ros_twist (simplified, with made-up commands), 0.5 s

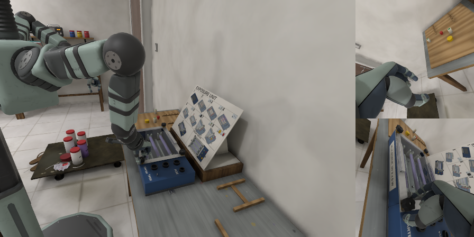R 300 -351 892, 0 0 -100, 96 27 0, 23, tips 7 15 104, 15 66 105, 5 36 58, -8 35 51. L 443 247 1042, 0 0 -100, -100 -1 0, 23, tips 13 -15 105, 13 -64 105, 5 -37 62, -8 -34 55. Base. Camera -109 -855 1376, 72 56 -42, 63 -78 4

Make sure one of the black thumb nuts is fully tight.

right_twist: {linear: {x: 0.014, y: 0.022, z: 0.047}, angular: {x: 0.00, y: 0.00, z: 0.05}}
right_gripper: {position: 0.023}
right_thumb: {thumb_x: 0.004, thumb_y: 0.001, thumb_z: 0.000}
right_index: {index_x: -0.002, index_y: -0.008, index_z: 0.003}
right_middle: {middle_x: 0.000, middle_y: 0.001, middle_z: 0.004}
right_ring: {ring_x: 0.000, ring_y: -0.003, ring_z: 0.004}
left_twist: {linear: {x: 0.000, y: 0.000, z: 0.000}, angular: {x: 0.00, y: 0.00, z: 0.00}}
left_gripper: {position: 0.022}
left_thumb: {thumb_x: 0.000, thumb_y: 0.000, thumb_z: 0.000}
left_index: {index_x: 0.000, index_y: 0.000, index_z: 0.000}
left_middle: {middle_x: 0.000, middle_y: 0.000, middle_z: 0.000}
left_ring: {ring_x: 0.000, ring_y: 0.000, ring_z: 0.000}
cmd_vel: {linear: {x: 0.000, y: 0.000}, angular: {z: 0.000}}
